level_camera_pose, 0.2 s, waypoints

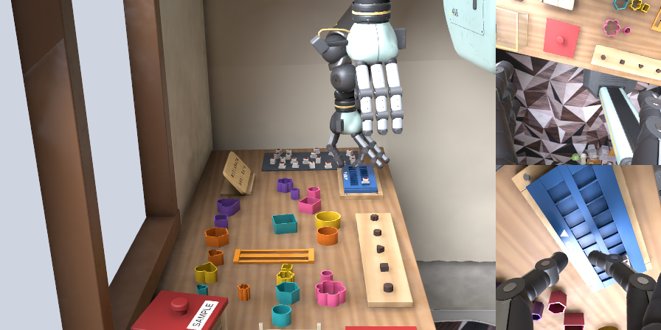R 240 660 1851, 3 100 -2, 87 -4 -48, 21, tips 0 -21 145, 23 99 132, 0 18 147, -23 99 132. L 183 317 1126, 0 100 0, -8 0 100, 126, tips 0 76 145, 23 -74 147, 0 -74 147, -23 -74 147. Base. Camera 726, -2 33 94, 100 5 0
R560665713503600498587496452021t500500500i500500500m500500500r500500500 L546579532500600500492500600126t500500500i500500500m500500500r500500500 B500500500

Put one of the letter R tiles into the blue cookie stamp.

R551665724502600497564496423021i500504496r500504496
